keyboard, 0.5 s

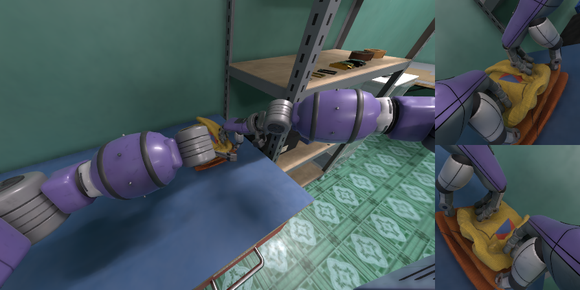R 43 361 422, -12 97 21, -78 -23 58, 35, tips 15 22 124, 21 72 125, 4 72 125, -12 71 122. L -53 360 361, -12 97 22, 0 22 -98, 37, tips 15 -21 124, 21 -74 126, 4 -72 126, -13 -72 122. Base. Head -14 41. Camera 1193, 0 66 75, 100 0 0

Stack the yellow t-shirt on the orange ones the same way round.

R> a1 w1 x35 thumb 3 31 -11 index -1 -20 -6 middle 0 -12 -3 ring 0 -4 0 L> w2 x18 thumb 1 -12 -3 index 0 8 -2 middle 0 5 -1 ring 0 4 0
